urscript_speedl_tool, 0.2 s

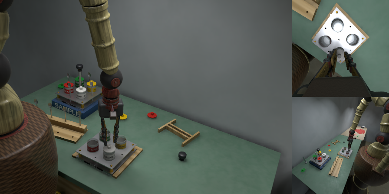R -86 767 974, 0 100 0, 97 0 24, 27. Base. Camera 896, 4 50 87, 100 -8 0

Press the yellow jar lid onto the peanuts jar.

speedl(in_tool([0.173, 0.059, -0.023, 0.00, 0.00, 0.00]), a=5)
rq_move(168)
set_base([0.000, 0.000, 0.00])
